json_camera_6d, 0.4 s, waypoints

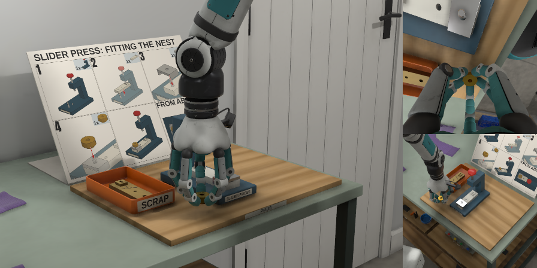R 1 110 1152, 1 96 28, 7 28 -96, 24, tips 0 -20 146, 18 -6 146, 12 16 145, -12 17 145, -18 -6 145. Base. Camera 475, -1 -96 -28
{"arm": {"position": [0.001, 0.110, 1.152], "rotation": [0.998, -0.025, 0.063, 0.067, 0.277, -0.959], "gripper": 0.024, "thumb": [0.000, -0.020, 0.146], "index": [0.018, -0.006, 0.146], "middle": [0.012, 0.016, 0.145], "ring": [-0.012, 0.017, 0.145], "little": [-0.018, -0.006, 0.145]}, "base": [0.000, 0.000, 0.000]}

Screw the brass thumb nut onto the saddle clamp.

{"arm": {"position": [0.033, 0.066, 1.175], "rotation": [0.998, -0.022, 0.064, 0.067, 0.281, -0.957], "gripper": 0.009, "thumb": [0.000, -0.010, 0.141], "index": [0.006, -0.002, 0.139], "middle": [0.004, 0.005, 0.138], "ring": [-0.004, 0.005, 0.138], "little": [-0.006, -0.002, 0.138]}, "base": [0.000, 0.000, 0.000]}
